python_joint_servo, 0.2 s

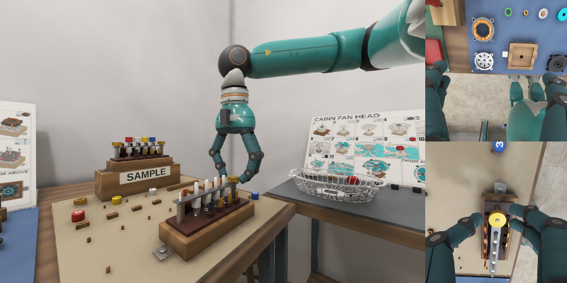R joints 62 109 -31 130 -74 82 39, 367 -345 83, 0 0 -100, -99 -13 0, 36, tips 0 -27 146, 12 26 147, -12 26 146. L joints 142 90 -84 108 -60 106 -39, 424 286 271, 0 0 -100, 0 -100 0, 126, tips 0 75 145, 12 -74 147, -12 -74 147. Torso joints 390. Base. Head -46 1. Camera 160 -65 160, 70 -72 -2, -72 -70 0
right.servo_j([1.084, 1.899, -0.540, 2.277, -1.295, 1.440, 0.684])
right.gripper.move(0.036)
right.move_thumb(0.000, -0.027, 0.146)
right.move_index(0.012, 0.026, 0.147)
right.move_middle(-0.012, 0.026, 0.146)
left.servo_j([2.476, 1.574, -1.460, 1.878, -1.046, 1.851, -0.675])
left.gripper.move(0.126)
left.move_thumb(0.000, 0.075, 0.145)
left.move_index(0.012, -0.074, 0.147)
left.move_middle(-0.012, -0.074, 0.147)
torso.move(0.390)
base.move(0.000, 0.000, 0.000)
head.move(-0.801, 0.023)

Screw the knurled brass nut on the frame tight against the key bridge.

right.servo_j([1.086, 1.874, -0.526, 2.283, -1.303, 1.460, 0.456])
right.move_index(0.012, 0.025, 0.147)
right.move_middle(-0.012, 0.025, 0.147)
head.move(-0.799, 0.025)
